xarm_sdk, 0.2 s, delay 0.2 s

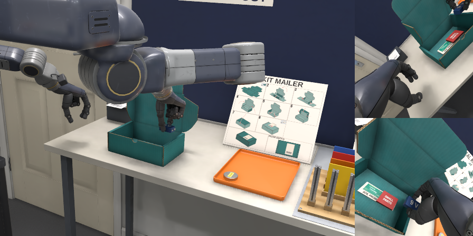R 530 -91 915, 0 0 -100, 100 -3 0, 11, tips 15 29 124, 15 65 125, 7 45 63, -10 42 56, -22 41 51. L 442 202 914, 9 -1 -100, -96 26 -9, 34, tips 15 -22 125, 24 -71 125, 6 -71 125, -10 -40 66, -21 -39 60. Base. Camera -469 -616 1344, 85 41 -33, 45 -89 5
right.set_servo_cartesian([529.6, -90.6, 914.7, -179.8, 0.0, 88.5])
right.set_gripper_position(95)
right.move_thumb(15.2, 29.0, 123.7)
right.move_index(15.0, 65.0, 125.0)
right.move_middle(6.6, 44.5, 62.9)
right.move_ring(-9.9, 42.0, 56.2)
right.move_little(-21.7, 41.4, 50.9)
left.set_servo_cartesian([441.9, 202.2, 913.9, -175.1, 0.7, -105.0])
left.set_gripper_position(297)
left.move_thumb(15.1, -22.5, 124.5)
left.move_index(23.6, -71.0, 125.4)
left.move_middle(6.4, -71.0, 124.9)
left.move_ring(-9.7, -40.2, 66.1)
left.move_little(-21.5, -38.9, 59.6)
base.move(0.0, 0.0, 0.0)

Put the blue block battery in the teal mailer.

right.set_servo_cartesian([539.5, -1.3, 898.0, -179.9, -0.1, 88.6])
right.set_gripper_position(0)
right.move_thumb(15.2, 41.0, 120.7)
right.move_index(17.0, 52.0, 121.0)
right.move_middle(6.6, 44.6, 62.9)
right.move_ring(-10.0, 42.2, 56.1)
right.move_little(-21.3, 41.5, 50.7)
left.set_servo_cartesian([441.7, 202.5, 914.1, -175.1, 0.7, -105.1])
left.move_thumb(14.7, -22.7, 124.5)
left.move_index(23.6, -71.2, 125.4)
left.move_middle(6.4, -71.2, 125.0)
left.move_ring(-9.8, -40.3, 66.3)
left.move_little(-21.5, -39.0, 59.6)
base.move(0.0, 0.1, 0.0)
